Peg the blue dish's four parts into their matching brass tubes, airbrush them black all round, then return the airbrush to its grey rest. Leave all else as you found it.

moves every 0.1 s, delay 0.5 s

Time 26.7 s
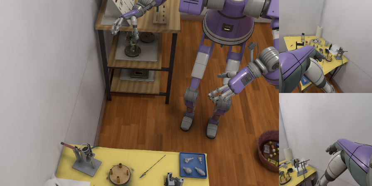C549 R479709524493559420411459477096t515488623i521606624m504606625r487607622e548697628 L571703437434567534544498590096t515512623i521394624m504394625r487393622e659726468

hold
R504504494500496501500 L504506496500498500500
R511510486500491503500 L510515490499495501500
R519517475501484505500 L517526483498491502500
R525523466501479506500 L522534478498489502500
R529528460500476507500 L526541474498487503500
R532530456500475508500 L528545471498485503500
R533530455499476510500 L529546471497485503500
R533529456499478510500 L528544472497485504500
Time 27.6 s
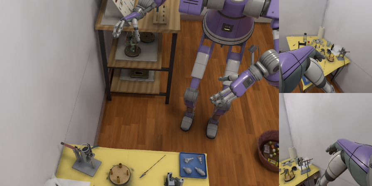C549 R482711520498559420415457470096t515488623i521606624m504606625r487607622e545695628 L573707434432567531540499592096t515512623i521394624m504394625r487393622e661727470

R534530456498480511500 L529546471497485504500
R534529456498482511500 L529546471496485504500
R534529456497485511500 L527544472496486504500
R534529456497487512500 L525542474497487505500
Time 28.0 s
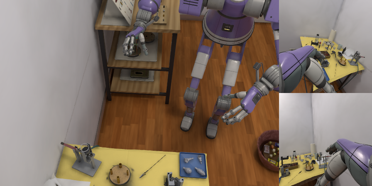C549 R495723503519561423435449444096t515488623i521606624m504606625r487607622e526690624 L584724423425565515522503597096t515512623i521394624m504394625r487393622e670735482

R534529457497490512500 L520534479497489504500
R535529456497493513500 L517526484498491503500
R535529457496496513500 L509515491
R536529457495497512500 L504506496499498501500
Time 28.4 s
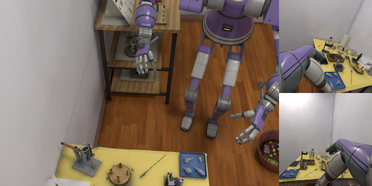C549 R508734488529562427458440432096t515488623i521606624m504606625r487607622e510699610 L594740412421561498504508600096t515512623i521394624m504394625r487393622e674740495

R537530456495499512500
R538530455495501513500
R537529456496503512500
R535526459496504511500
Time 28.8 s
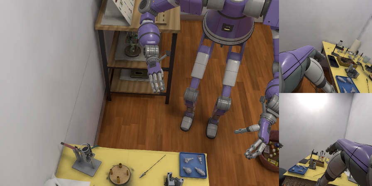C549 R524747468528564428482430431096t515488623i521606624m504606625r487607622e508717593 L604755402419556483487511598096t515512623i521394624m504394625r487393622e673742501

R528521467497504509500
R522517475498503507500
R513510485499502504500
R506505494499501502500
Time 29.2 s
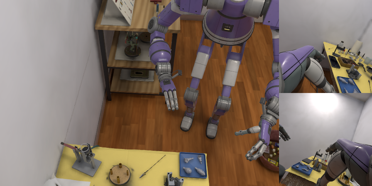C549 R538760450517562424497423436096t515488623i521606624m504606625r487607622e520736577 L604756401419555481486512598096t515512623i521394624m504394625r487393622e673742501

R501501499
hold
hold
B502498499
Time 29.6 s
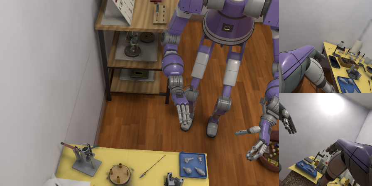C549 R548768438506561421503421439096t515488623i521606624m504606625r487607622e538746564 L604756401419555481486512598096t515512623i521394624m504394625r487393622e673742501

B507493496
B515486491
B522479487
B528472483
B532468480
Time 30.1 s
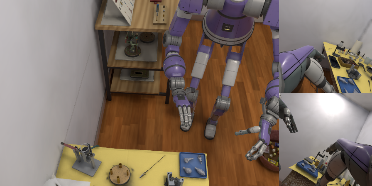C549 R549769437505560420504420440096t515488623i521606624m504606625r487607622e540747562 L604756401419555482486512598096t515512623i521394624m504394625r487393622e673742501

B535465478
B537463477
B536464478
B534466479
